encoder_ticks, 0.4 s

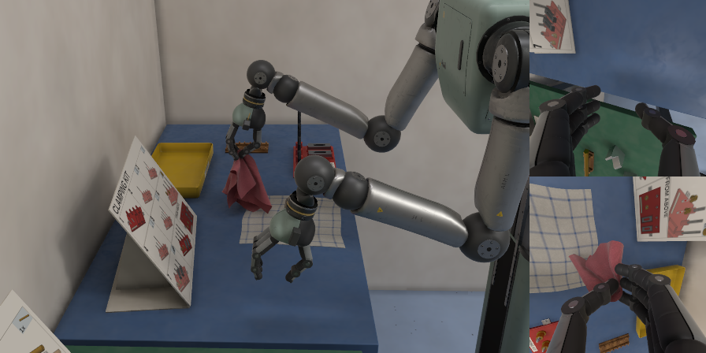R joints 21 -1 11 100 -8 -104 -2, 611 -296 1034, 28 -1 -96, 96 -2 28, 0, tips 0 -8 144, 23 5 146, 0 10 148, -23 5 146. L joints 1 1 -5 116 5 -97 -1, 522 215 985, 33 -2 -94, -94 1 -33, 50, tips 0 35 145, 23 -33 147, 0 -33 147, -23 -33 147. Torso joints 904. Base. Camera 539 1248 1699, 0 -90 -43, -100 1 -2
2284,2038,2175,3186,1953,865,2026,0,0,-8,144,23,5,146,0,10,148,-23,5,146,2061,2062,1996,3364,2105,941,2037,50,0,35,145,23,-33,147,0,-33,147,-23,-33,147,904,0,0,2048

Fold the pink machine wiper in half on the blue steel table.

2281,2037,2174,3192,1953,862,2026,0,0,-5,143,23,5,146,0,5,146,-23,5,146,2058,2062,1998,3368,2105,940,2035,50,0,35,145,23,-33,147,0,-33,147,-23,-33,146,904,79,-82,2030
